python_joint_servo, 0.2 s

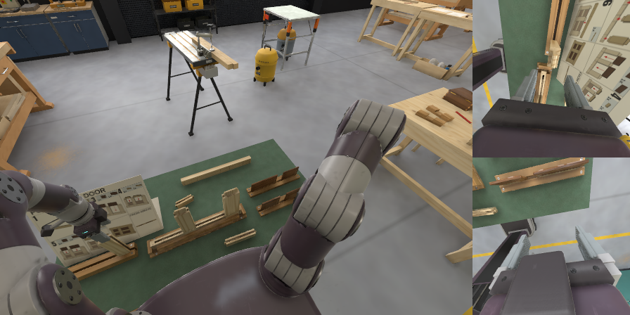R joints 60 20 29 102 0 29 -60, 239 -499 1025, 0 0 -100, 0 -100 0, 94. L joints 16 25 26 99 1 31 -108, 424 293 1025, 0 -1 -100, 100 -1 0, 54. Torso joints 822. Base. Camera 13 -32 1695, 60 -27 -75, -41 -91 0
right.servo_j([1.050, 0.354, 0.513, 1.778, 0.001, 0.498, -1.051])
right.gripper.move(0.094)
left.servo_j([0.286, 0.433, 0.447, 1.729, 0.013, 0.536, -1.882])
left.gripper.move(0.054)
torso.move(0.822)
base.move(0.000, 0.000, 0.000)

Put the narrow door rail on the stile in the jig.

right.servo_j([1.050, 0.355, 0.514, 1.778, 0.000, 0.497, -1.050])
left.servo_j([0.338, 0.455, 0.441, 1.701, -0.006, 0.546, -1.919])
